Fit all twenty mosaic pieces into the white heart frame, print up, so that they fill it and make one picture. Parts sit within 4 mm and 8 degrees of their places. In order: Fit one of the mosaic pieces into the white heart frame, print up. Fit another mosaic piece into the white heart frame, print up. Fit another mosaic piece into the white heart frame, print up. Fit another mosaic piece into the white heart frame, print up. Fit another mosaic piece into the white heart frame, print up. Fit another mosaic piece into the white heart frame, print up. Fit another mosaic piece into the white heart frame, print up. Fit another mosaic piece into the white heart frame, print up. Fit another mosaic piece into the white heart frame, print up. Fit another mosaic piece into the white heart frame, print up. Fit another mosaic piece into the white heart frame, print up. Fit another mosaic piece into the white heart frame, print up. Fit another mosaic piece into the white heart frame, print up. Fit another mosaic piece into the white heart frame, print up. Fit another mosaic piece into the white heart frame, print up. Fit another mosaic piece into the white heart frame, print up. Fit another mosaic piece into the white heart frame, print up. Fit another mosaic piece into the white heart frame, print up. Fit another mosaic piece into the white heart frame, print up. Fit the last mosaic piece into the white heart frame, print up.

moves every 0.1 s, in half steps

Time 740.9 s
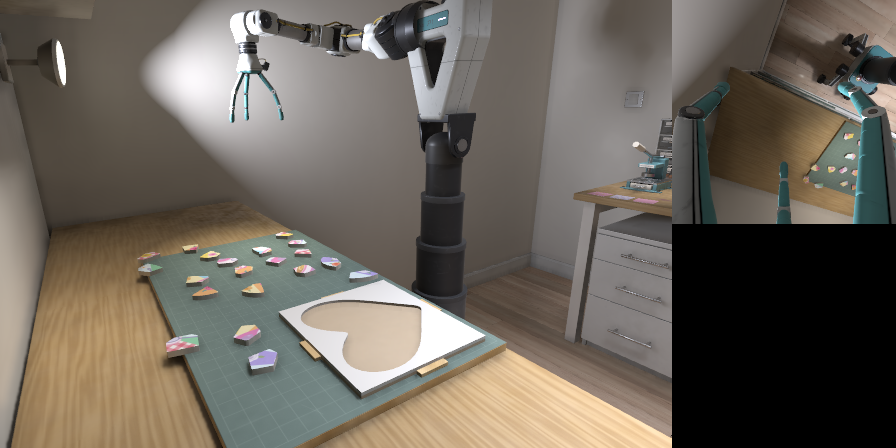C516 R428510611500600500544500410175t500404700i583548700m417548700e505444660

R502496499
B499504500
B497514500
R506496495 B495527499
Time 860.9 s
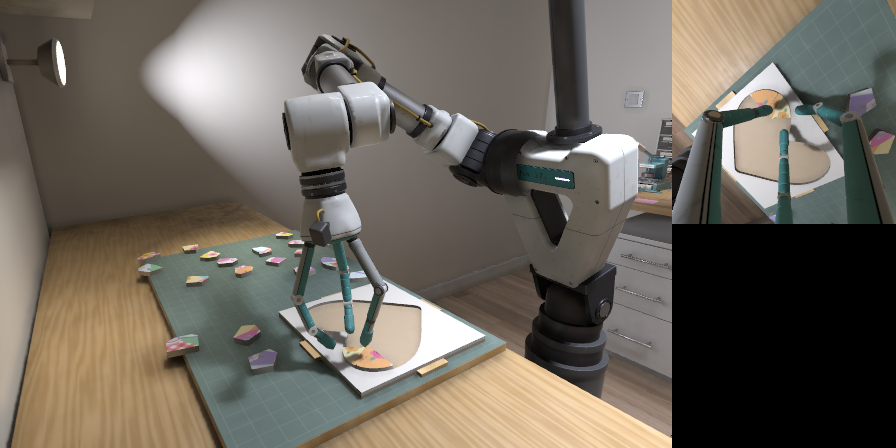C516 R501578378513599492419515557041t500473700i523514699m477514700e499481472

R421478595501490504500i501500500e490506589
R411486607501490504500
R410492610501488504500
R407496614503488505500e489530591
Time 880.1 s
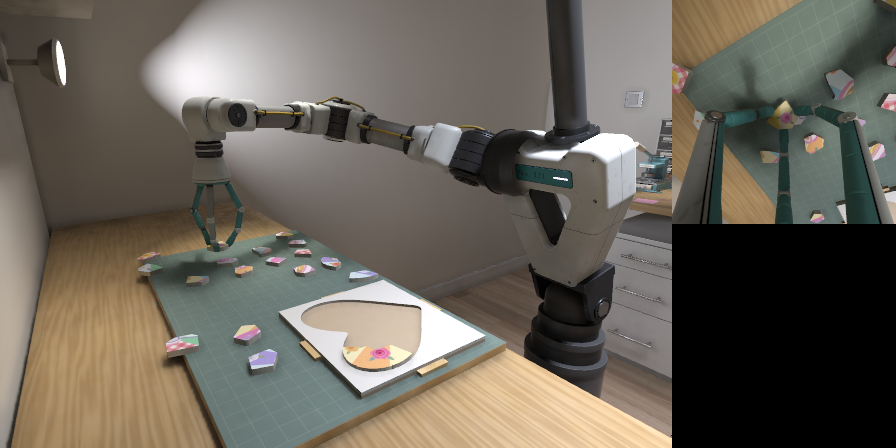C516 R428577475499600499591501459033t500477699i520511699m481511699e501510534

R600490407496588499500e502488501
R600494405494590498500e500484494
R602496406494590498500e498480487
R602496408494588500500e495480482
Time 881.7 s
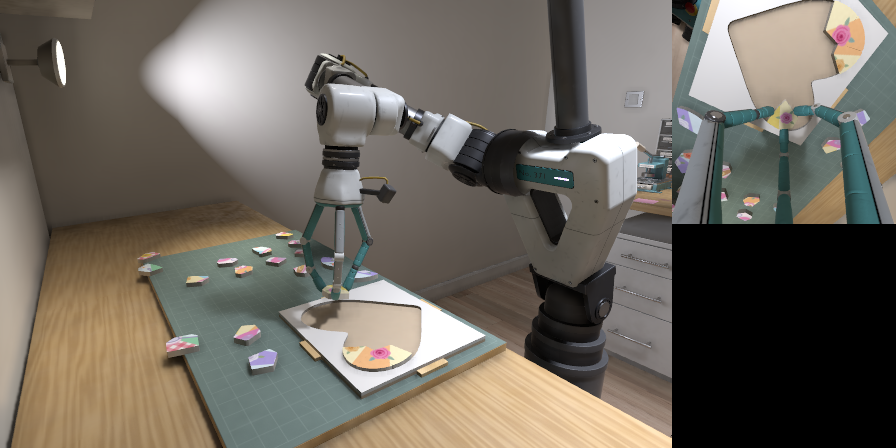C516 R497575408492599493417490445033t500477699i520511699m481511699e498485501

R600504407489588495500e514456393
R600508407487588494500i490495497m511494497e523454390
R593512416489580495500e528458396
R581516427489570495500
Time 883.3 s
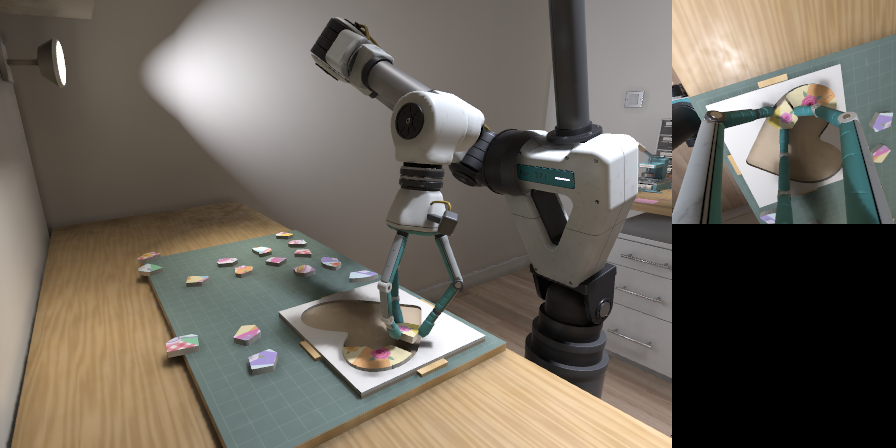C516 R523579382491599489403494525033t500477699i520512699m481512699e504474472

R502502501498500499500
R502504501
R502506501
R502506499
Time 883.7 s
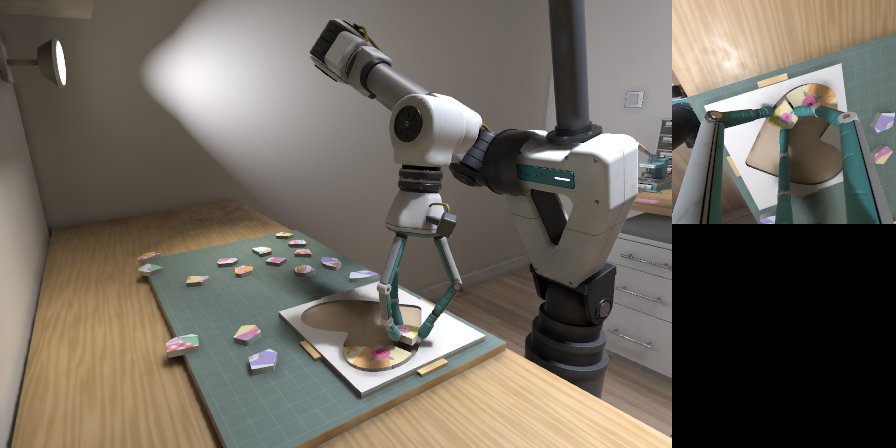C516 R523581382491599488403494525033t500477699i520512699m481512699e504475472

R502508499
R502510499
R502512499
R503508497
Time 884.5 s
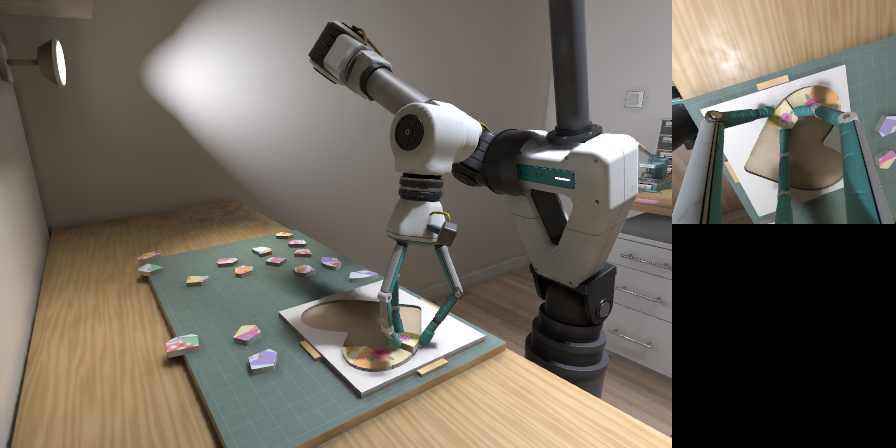C516 R523583382491599488403494525033t500477699i520512699m481512699e503476471

Rt500501500i500500501m500500501
Rt500499500i501501500m499501500
Rt500498500i501501500m499501500
Rt500498500i502501499m499501499
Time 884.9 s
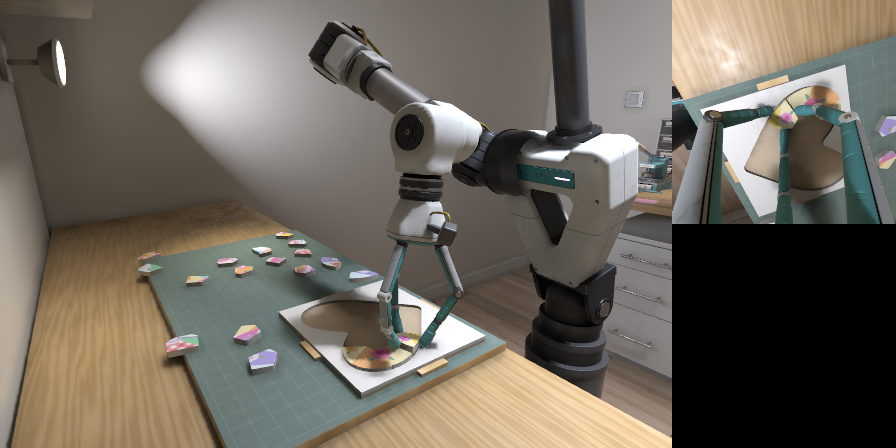C516 R523583382491599488403494525037t500475699i522513699m479513700e503476471

Rt500498500m498501500
Ri502501500m497501500
hold
Rt500499500
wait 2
R500498500496500493500
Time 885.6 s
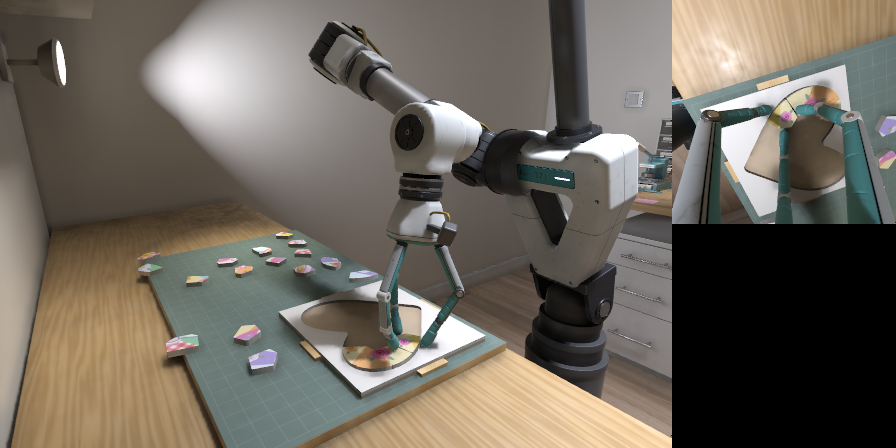C516 R523583382491599488403494525042t500472699i524514699m476514700e503476471

R498496501492500485500
R494496505488500478500
R494494505488498478500
R498496499493498483500
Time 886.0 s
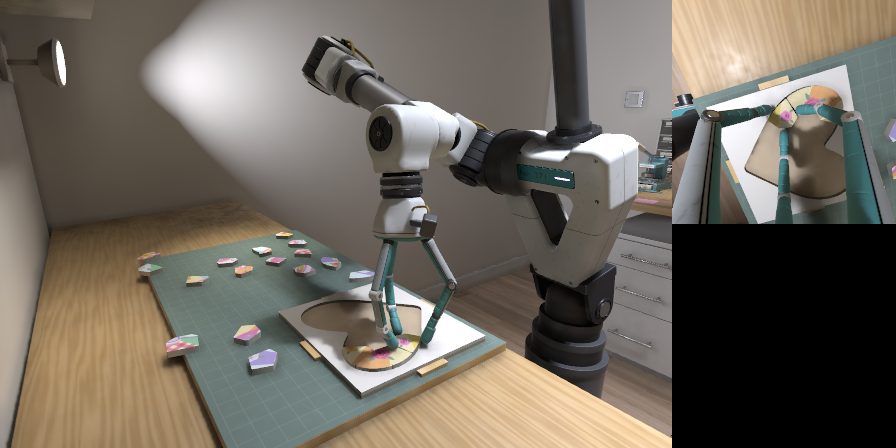C516 R523583382502598482403506525042t500472699i524514699m476514700e499481478

R502496494
R505498489499500498500
R505498489
hold
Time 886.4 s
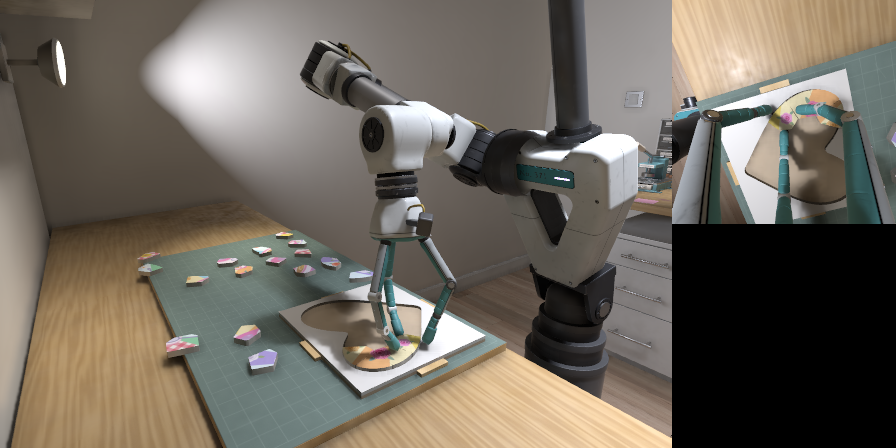C516 R523582381506598481404510524042t500472699i524514699m476514700e498483479

hold
R502498501
R501498502
R501498504
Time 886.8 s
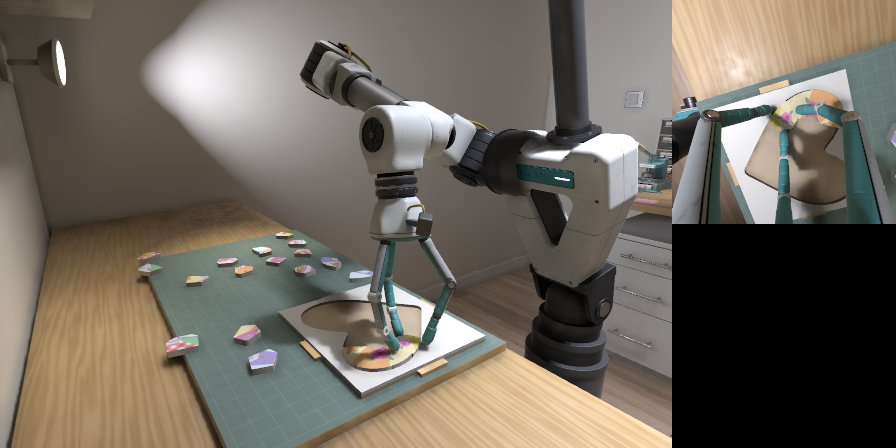C516 R523582381506598481404510524042t500472699i524514699m476514700e498483479

Re501498504
hold
hold
R502498499
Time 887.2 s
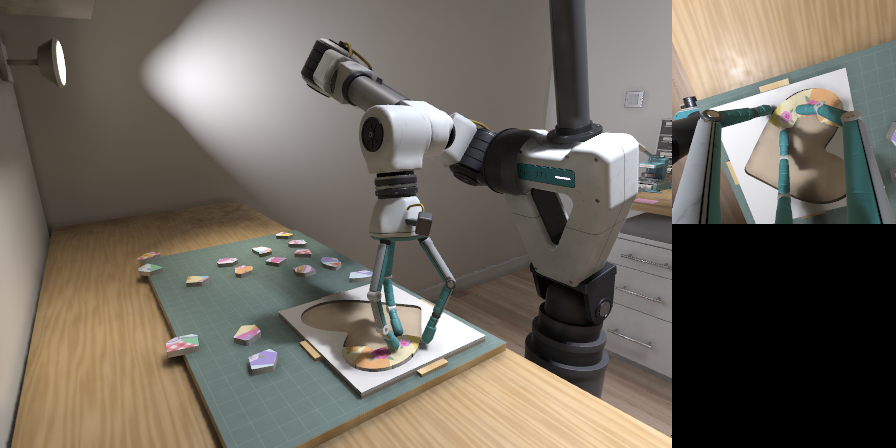C516 R523582381505598481404510524042t500472699i524514699m476514700e498482479

hold
R502492499
R502486501500498500500
R496478511499492502500
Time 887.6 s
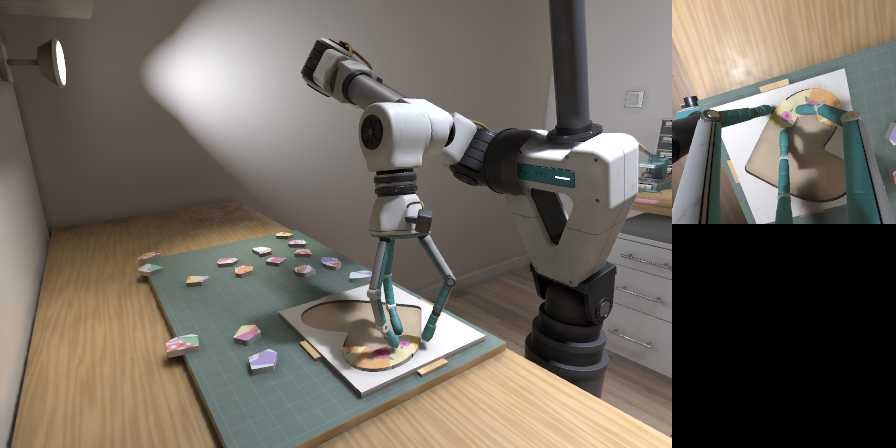C516 R523581381506598481403510524042t500472699i524514699m476514700e498482480

R490474526501484504500t500502500i499499500m502499500
R474470559501464509500t500503500i496498500m505497499
R460472590501444511500t500507498i491495497m510494497
R447478620502428513500t500501500i499499500m502499500e493538632
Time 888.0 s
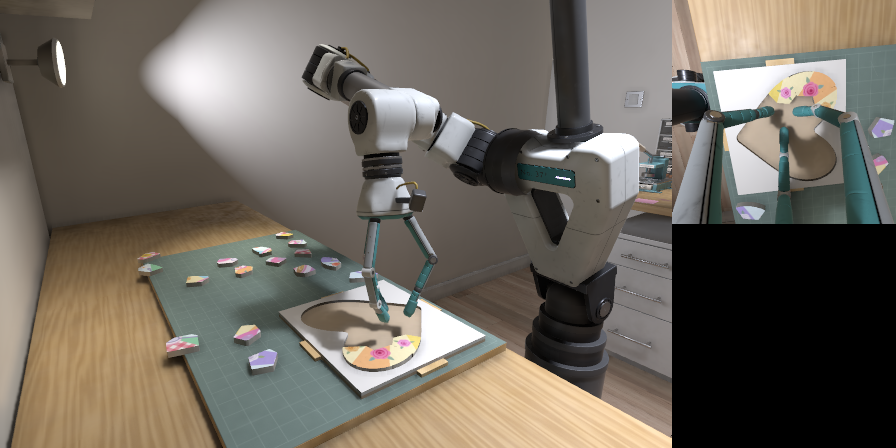C516 R517576392505598482400505500028t500478698i517510698m483510698e497483491

R440488634502420515500t500498501i503502501m496502501e500548642
R438494640503414518500e510554645
R438496640504412516500e517560641
R438498640504410516500e527564636
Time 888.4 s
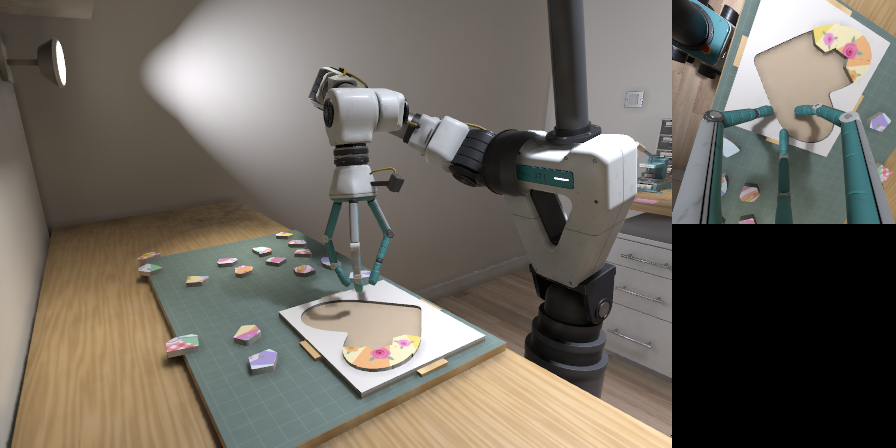C516 R506576418504599485413496451038t500475699i522513699m478513699e499492516

R436498639504410514500e536570635
R438498642504410514500e544574624
R436498639506412514500e550572616
R436498639506412514500e556570605
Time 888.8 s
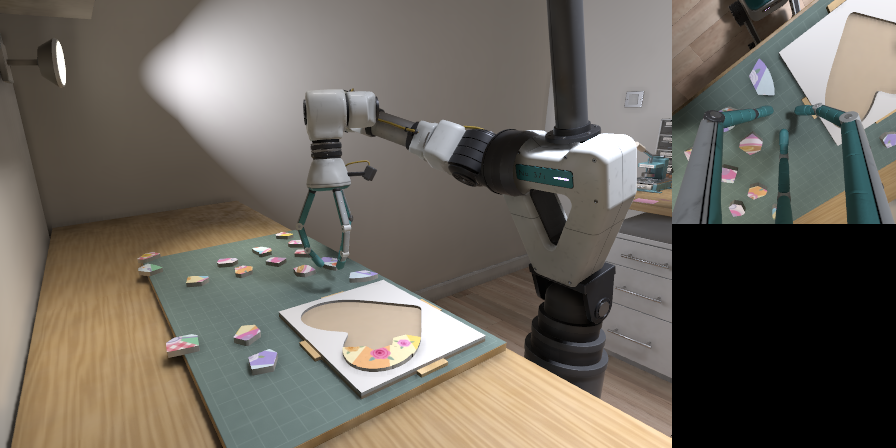C516 R496576440504599488445491417038t500475699i522513699m478513699e507505539

R436498639507412512500e561566596
R434498641505410510500
R436496641505410510500
R436496641505410510500
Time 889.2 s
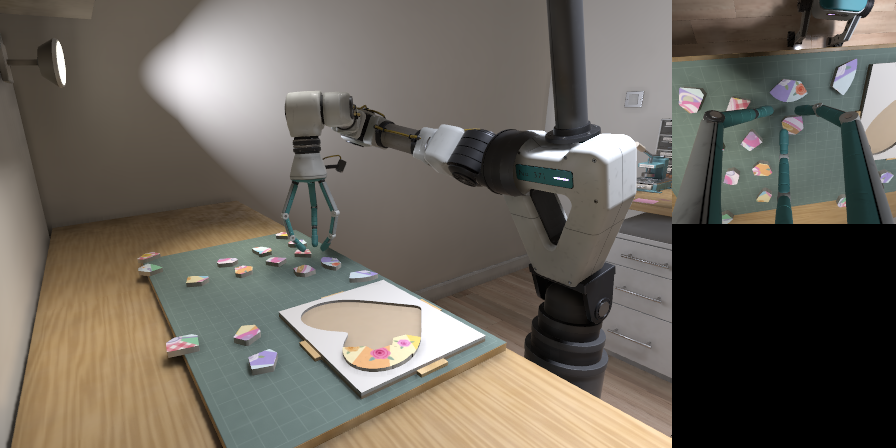C516 R483576468503600491503491400038t500475699i522513699m478513699e518517555

R436496639507410511500
R436498639508410509500
R436498639508410509500
R436500641506410506500
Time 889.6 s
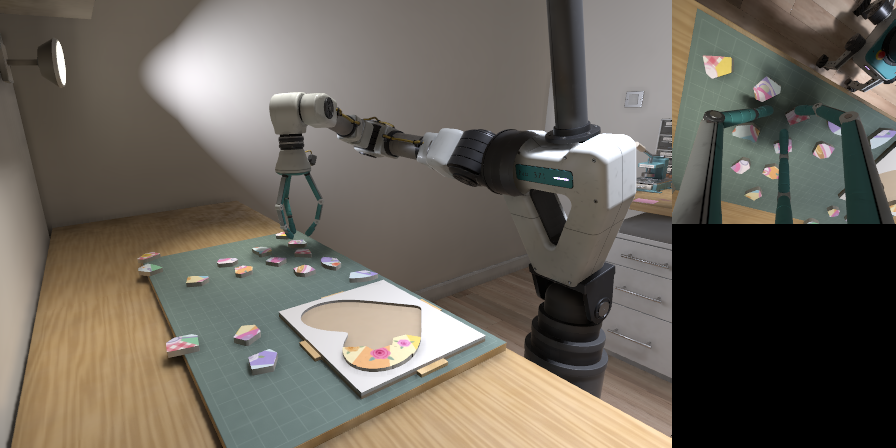C516 R472576493501600495554495416038t500475699i522513699m478513699e527526564

R436504639506412506500
R442506629507418504500
R450506610507430504500
R466504577505448504500
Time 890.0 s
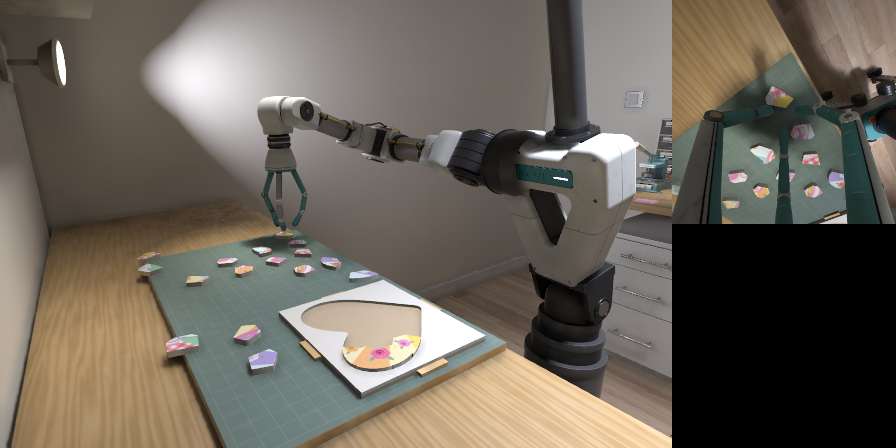C516 R462577516501600498586498450038t500475699i522513699m478513699e533531568

R480504546503468503500
R492500520
hold
hold
hold
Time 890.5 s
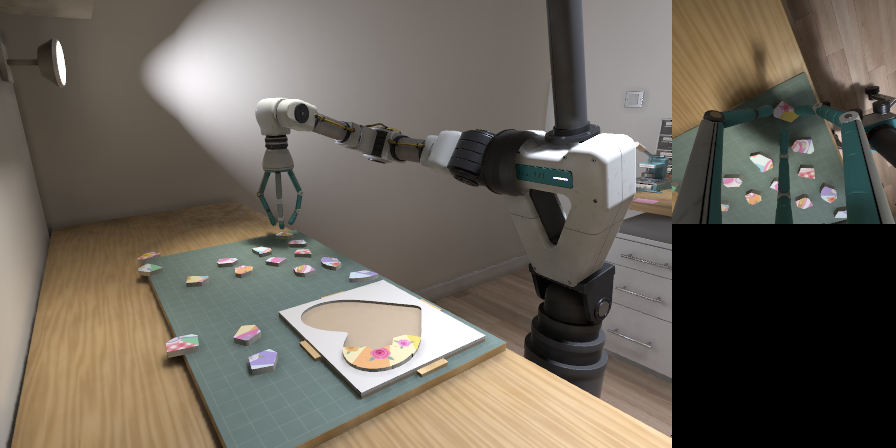C516 R460578520500600499591500459038t500475699i522513699m478513699e534531568

hold
hold
R503496497
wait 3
R502506499
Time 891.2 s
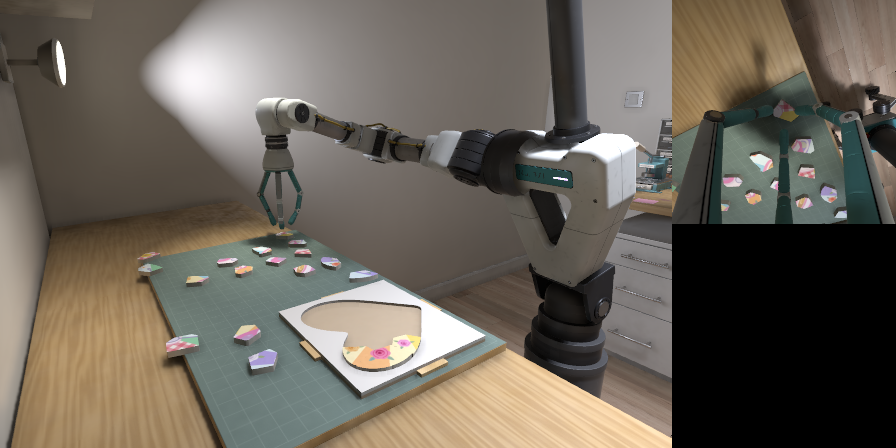C516 R460578520500600499591500459038t500475699i522513699m478513699e534531568

R502518499
R502528499
R504530499
R504526499
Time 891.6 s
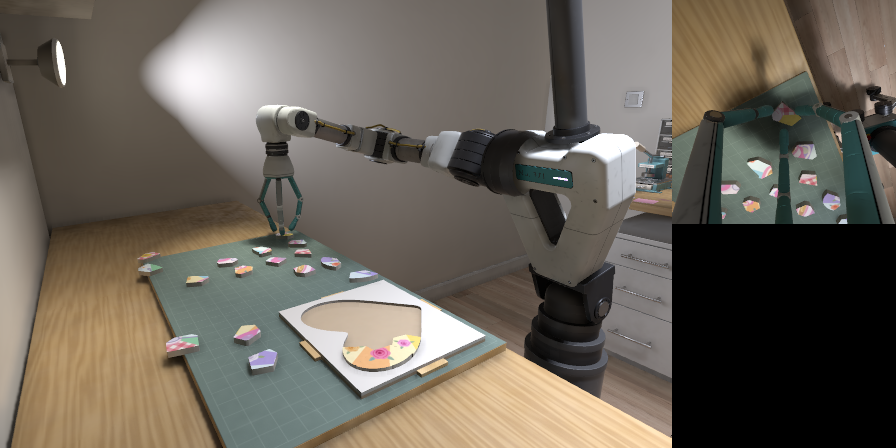C516 R460583520500600500591500459038t500475699i522513699m478513699e535532569

R502518499
R502510499
R502504499
hold
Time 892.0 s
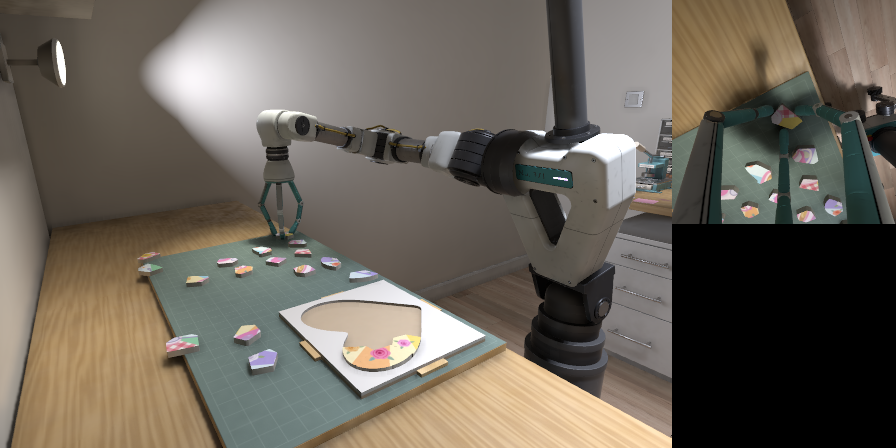C516 R460585520500600499591500459038t500475699i522513699m478513699e536533569

hold
Rt500503500i498499500m502499500
Rt500505500i496497500m504498500
Rt500505500m504498500
Rt500505500i496498500m504498500
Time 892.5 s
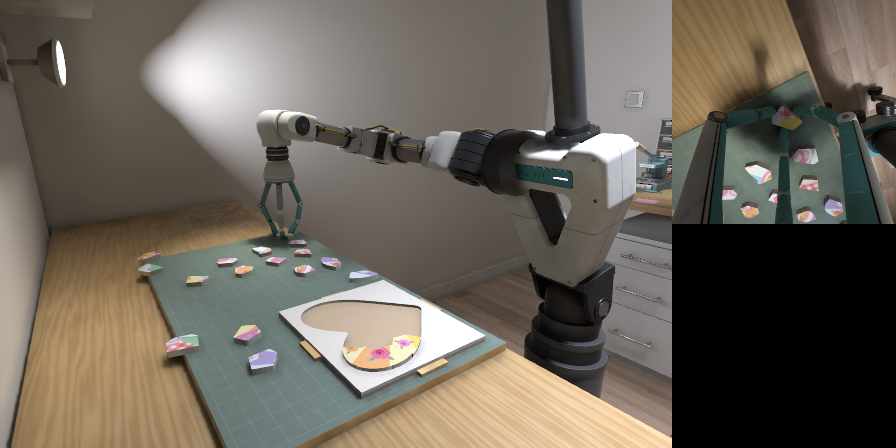C516 R460585520500600499591500459031t500479700i519511700m481511700e536533569

Rt500502499i497499499m502499499
Rt500506498i492495497m508495497
Rt500508497i489493496m511493496
hold
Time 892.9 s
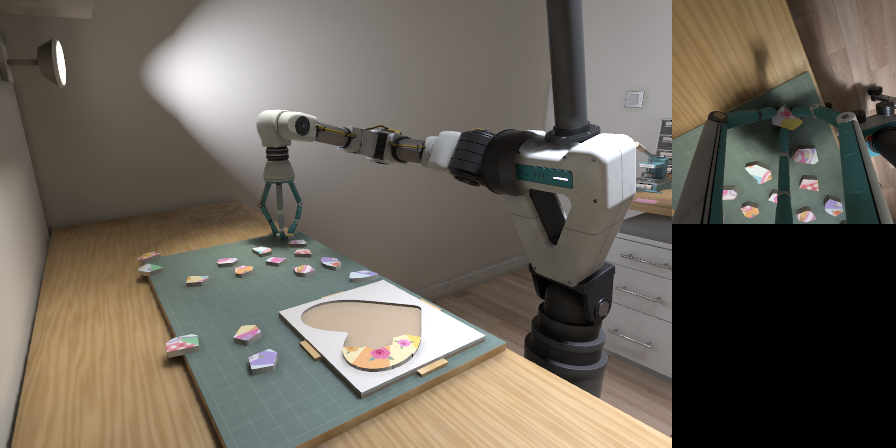C516 R460585520500600499591500459028t500480699i518510699m482511699e536533569

Ri490495497m510494497
hold
hold
R502490499
R505480497
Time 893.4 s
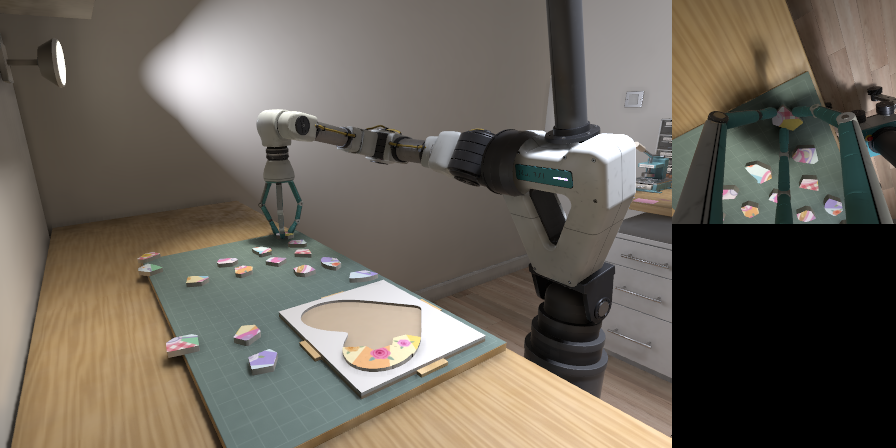C516 R460585520500600499591500459028t500481699i518511699m482511699e536533569

R508468488500502500500
R516460474500506500500
R532456445500514500500
R547458414500522500500
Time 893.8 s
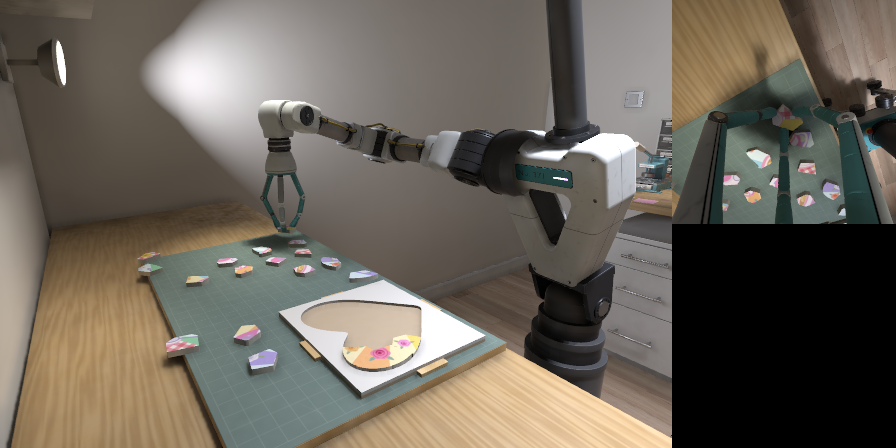C516 R463579514500600499589500454028t500481699i518511699m482511699e534531568

R561470389501530498500
R569482377499534498500
R573490370499536498500
R573494370498536499500t500506499m511495497
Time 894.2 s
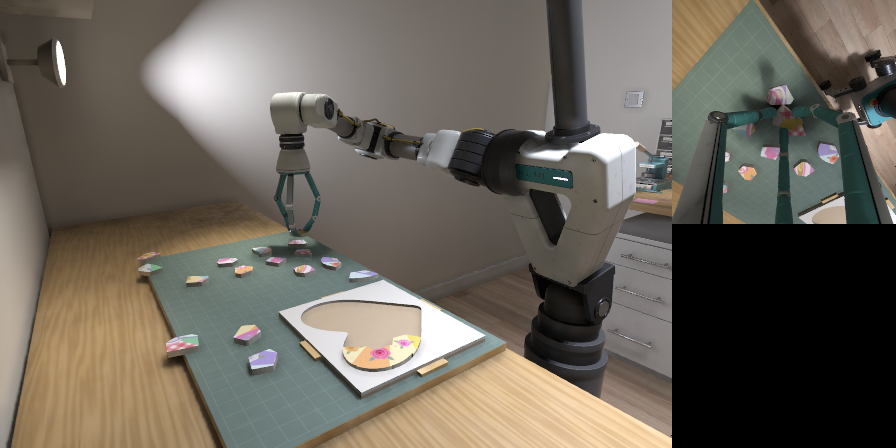C516 R474576492500600500578500437028t500481699i518511699m482511699e528527564

R574496368498536499500e449464461
R574498368497536497500e445458454
R574498368497536497500e441452446
R573498370497536497500e439450433
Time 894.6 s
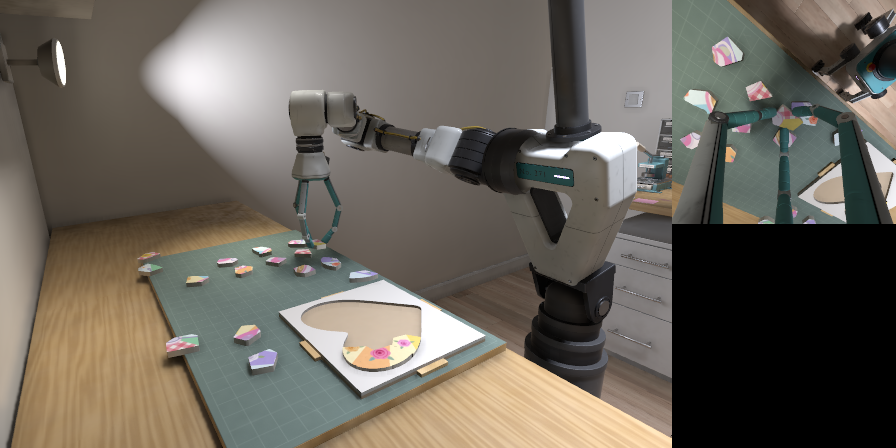C516 R486576469501600499562499422028t500481699i518510699m482511699e518520556

R573498370499536498500e437448424
R573496370498536499500e435448413
R574496368498536499500e436446401
R574498368497536497500i489496497m510495497e442444394
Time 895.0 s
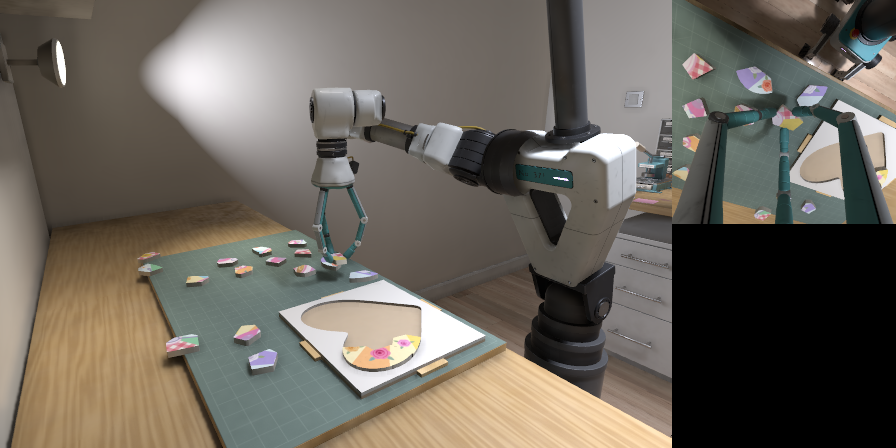C516 R499576446500600499544499410028t500481699i518510699m482511699e506509540

R573498370497536497500
R571498369497536497500
R574498368497536497500e460456373
R574500368497536497500e469454361
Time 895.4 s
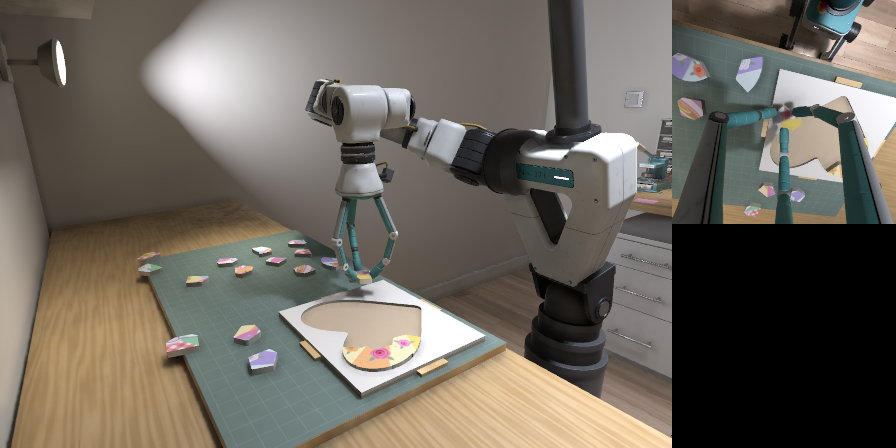C516 R511576422502600498523497403028t500481699i518511699m482511699e496499517

R573504370498536499500e478458359
R573510372498534499500e485468357
R568516381499532498500e492480370
R559518397497528497500e498488391
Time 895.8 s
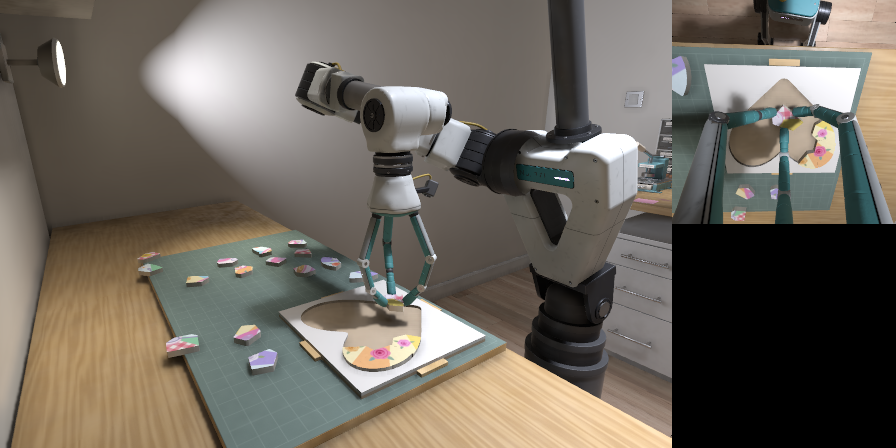C516 R521577403501600497505497400028t500481699i518511699m482511699e493492491

R541516427499520498500
R526510458498512499500
R514504481
hold
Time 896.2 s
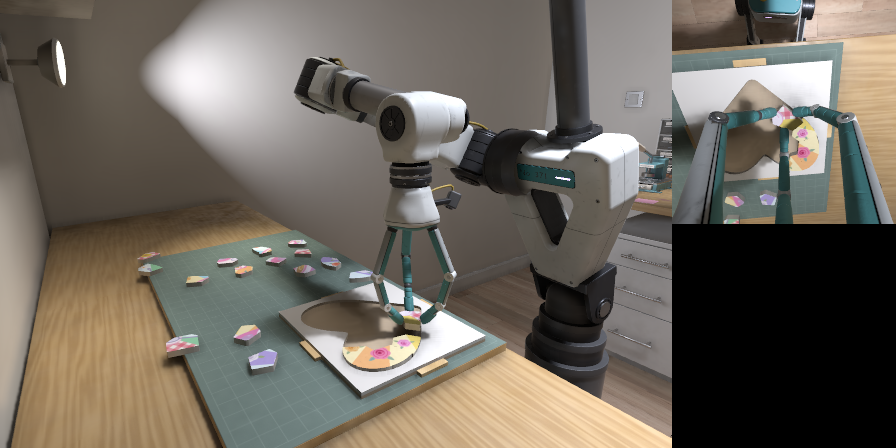C516 R527580393502600497496497400028t500481699i518511699m482511699e493490479

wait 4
R502500501
hold
hold
hold
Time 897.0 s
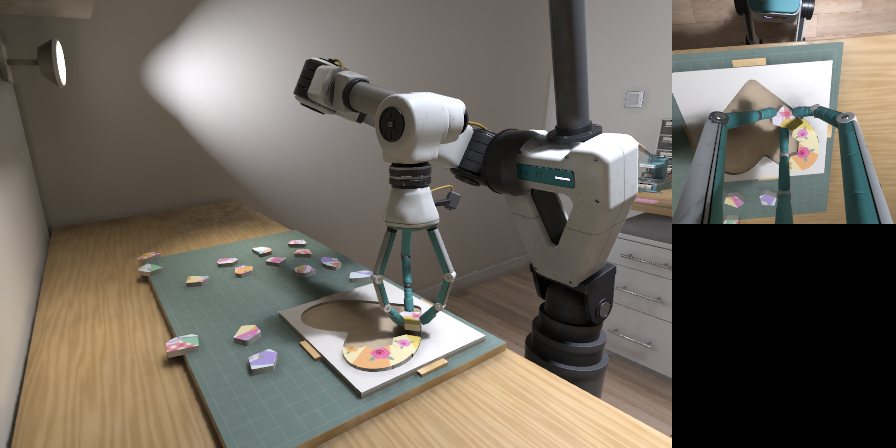C516 R527580393502600496496496400028t500481699i518511699m482511699e493491479

hold
R502500501501500498500
R500502500
R500504500
R501506498
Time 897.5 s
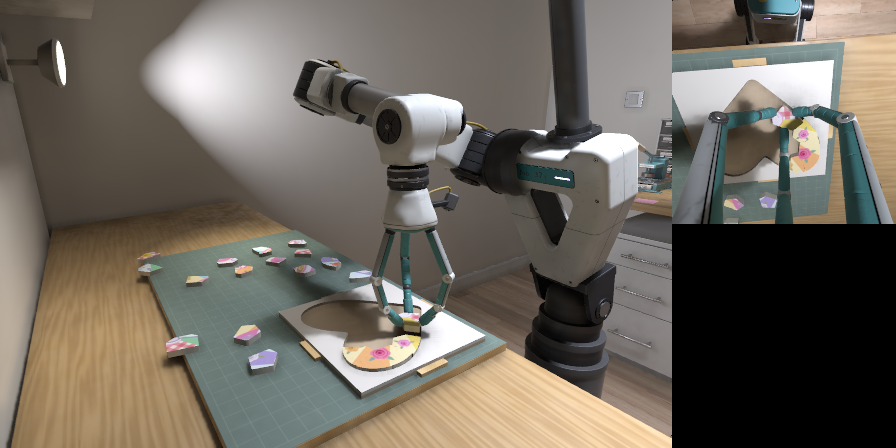C516 R526581393503600496496497400028t500481699i518511699m482511699e493491480

R502508499
R502510499
R502510499
R502510499
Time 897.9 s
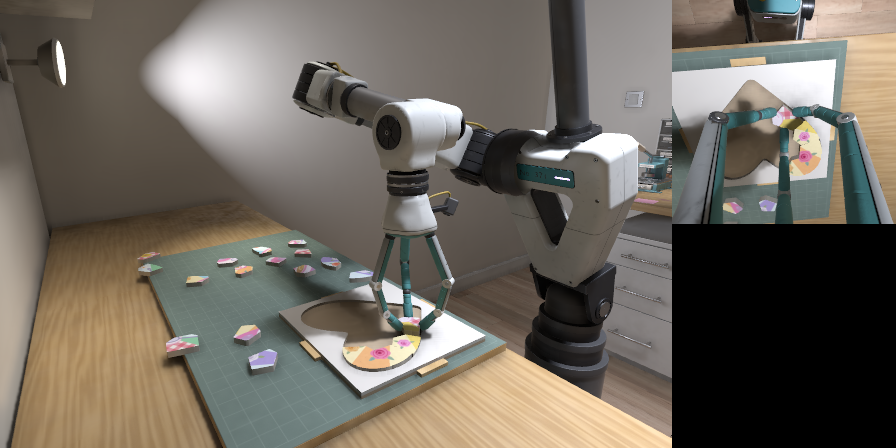C516 R526583393503600497496497400028t500481699i518511699m482511699e492492479

R504506499
R507502498
hold
Rt500505499i491497498m508496498
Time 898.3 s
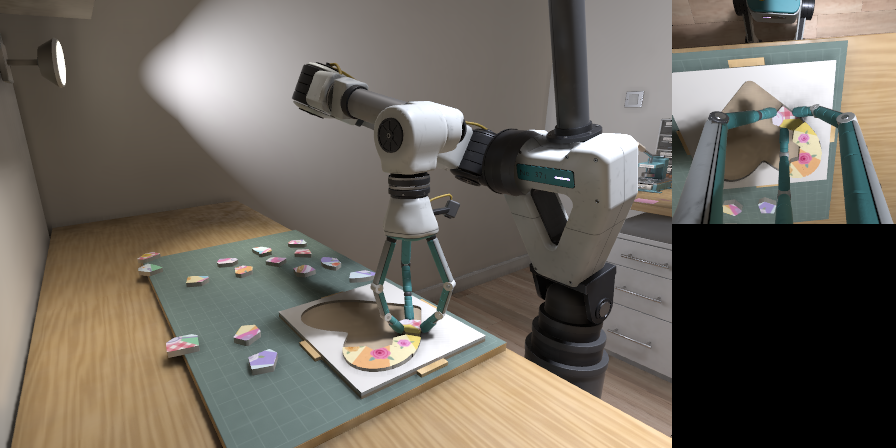C516 R527584393503600497496497400028t500481699i518511699m482511699e492493479

Rt500502499i497499499m503499499
Rt500499500i501500500m499500500
Rt500498500i501500500m499500500
Rt500498500i501501500m499501500
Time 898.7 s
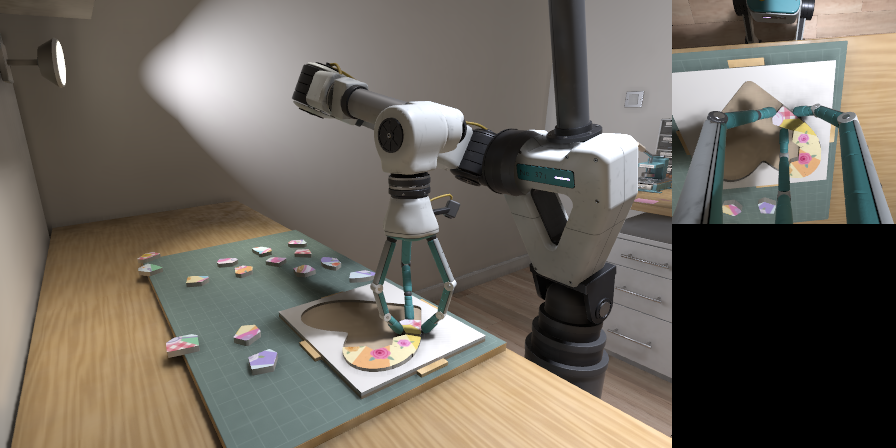C516 R527584393503600496496497400032t500479699i519512699m480512699e492493479

Rt500498500i502501500m498501500
Rt500498500
Rt500498500m499500500
Rt500498500
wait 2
R502492499
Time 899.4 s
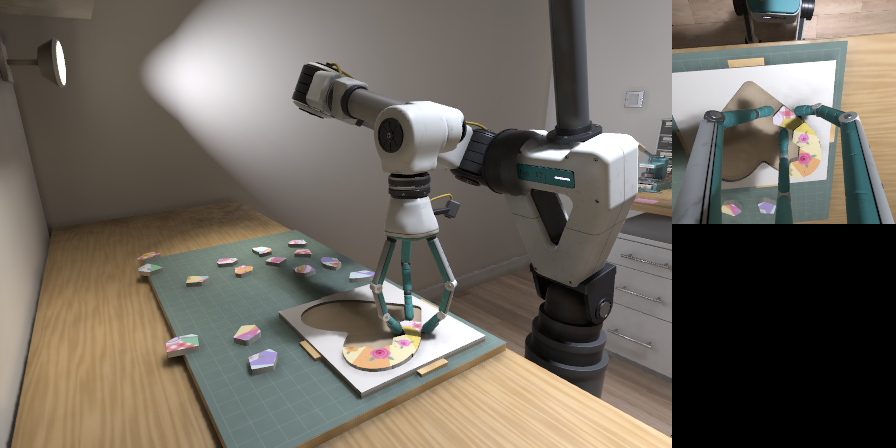C516 R527584393503600496496497400037t500475699i521513699m478512699e492493479

R502486501501502498500
R497474510501506498500
R488468526500514500500t500499500i501500500
R471464554502528501500
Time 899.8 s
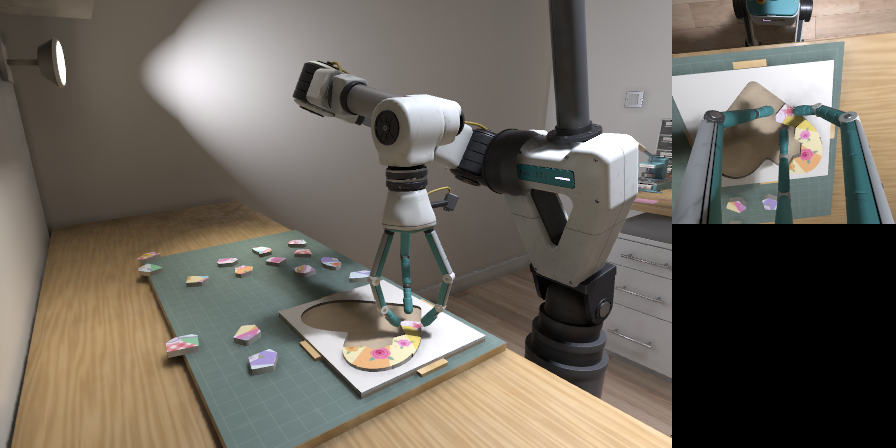C516 R526580394504600496492497400037t500475699i521513699m478512699e493492482

R456466583502542501500e510490605
R442476608502554499500e515498628
R433484622504560499500e521506642
R432492628504564499500
